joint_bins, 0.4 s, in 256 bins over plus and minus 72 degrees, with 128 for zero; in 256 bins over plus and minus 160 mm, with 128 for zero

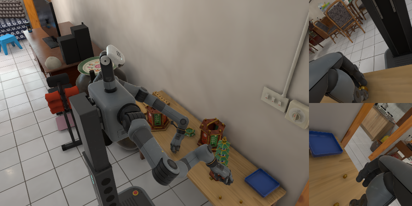R joints -17 82 -24 116 18 -65 111, 426 -506 165, 3 -4 -100, 51 -86 5, 38, tips 17 20 123, 26 74 125, 6 74 124, -13 40 67. L joints 54 7 -79 54 102 -72 -105, 416 -69 21, -4 -2 -100, 87 49 -4, 7, tips 16 -33 124, 24 -57 125, 6 -57 124, -13 -40 60. Torso joints 779. Base. Camera -307 -1063 1345, 40 70 -59, 85 -53 -4

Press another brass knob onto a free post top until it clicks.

128 128 128 128 128 128 128 102 128 128 128 128 128 128 128 128 128 128 128 128 132 140 128 149 131 128 139 0 128 126 127 128 128 128 128 129 128 128 127 127 128 128 128 128
